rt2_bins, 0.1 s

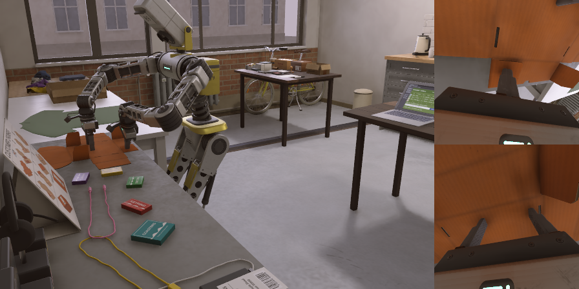R 481 -99 15, 1 0 -100, 0 -100 0, 90. L 338 25 21, 0 -42 -91, 0 -91 42, 0. Base. Camera 713 1693 563, -43 -85 -31, -89 46 -2

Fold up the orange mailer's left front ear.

0 128 128 128 128 128 128 46 128 134 140 134 129 128 255 128 128 128
